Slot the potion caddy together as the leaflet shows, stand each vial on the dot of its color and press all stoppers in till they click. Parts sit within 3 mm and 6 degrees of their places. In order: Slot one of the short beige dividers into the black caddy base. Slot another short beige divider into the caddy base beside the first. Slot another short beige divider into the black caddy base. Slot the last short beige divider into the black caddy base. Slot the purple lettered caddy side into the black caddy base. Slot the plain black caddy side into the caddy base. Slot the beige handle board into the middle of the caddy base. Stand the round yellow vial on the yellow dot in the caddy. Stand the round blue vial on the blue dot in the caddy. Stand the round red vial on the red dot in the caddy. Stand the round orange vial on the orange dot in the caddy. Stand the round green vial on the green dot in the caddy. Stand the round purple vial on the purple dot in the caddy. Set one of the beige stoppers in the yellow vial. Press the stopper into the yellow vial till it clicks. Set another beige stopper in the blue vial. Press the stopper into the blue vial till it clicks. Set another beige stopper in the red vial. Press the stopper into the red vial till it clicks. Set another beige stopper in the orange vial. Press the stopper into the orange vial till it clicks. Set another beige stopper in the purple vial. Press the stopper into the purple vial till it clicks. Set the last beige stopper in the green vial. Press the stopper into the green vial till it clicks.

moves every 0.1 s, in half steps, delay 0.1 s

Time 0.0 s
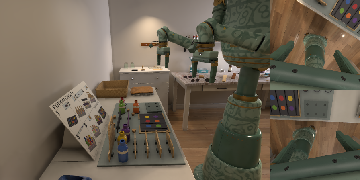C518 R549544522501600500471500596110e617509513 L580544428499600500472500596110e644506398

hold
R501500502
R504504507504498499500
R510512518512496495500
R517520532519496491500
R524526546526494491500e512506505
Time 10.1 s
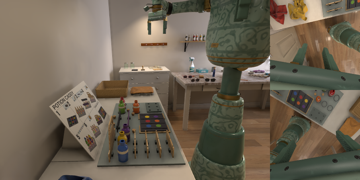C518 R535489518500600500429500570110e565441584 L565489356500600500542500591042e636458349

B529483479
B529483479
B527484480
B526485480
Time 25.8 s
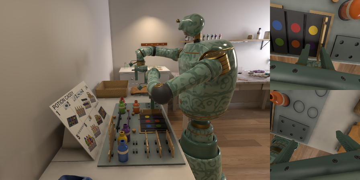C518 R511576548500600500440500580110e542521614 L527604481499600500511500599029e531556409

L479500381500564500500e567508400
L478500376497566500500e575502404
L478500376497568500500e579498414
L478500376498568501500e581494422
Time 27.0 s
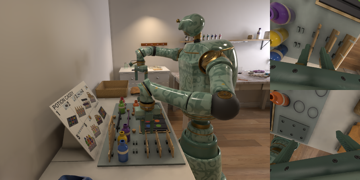C518 R511576548500600500440500580110e542521614 L514604408500600501600500508029e573551366

hold
hold
hold
hold
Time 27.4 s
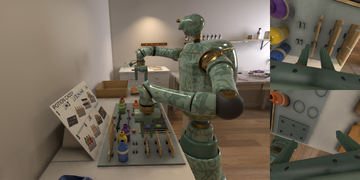C518 R511576548500600500440500580110e542521614 L513605404499600500600501501029e575550365

hold
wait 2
L500512503
L500524503
L500534500
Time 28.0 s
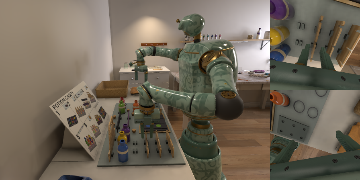C518 R511576548500600500440500580110e542521614 L513606405500600500600500501029e575551366

L502536499
L500532500
L500526500
L501518502
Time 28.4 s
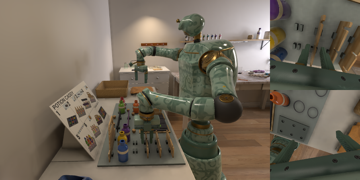C518 R511576548500600500440500580110e542521614 L513614405500600500600500501029e575554367

L502510499
L500504500
L500500500
hold
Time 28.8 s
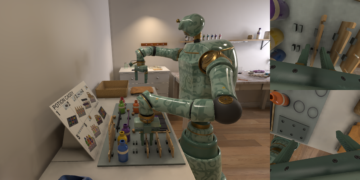C518 R511576548500600500440500580110e542521614 L513616405500600500600500501029e575555367

L502498499499500498472
hold
hold
hold
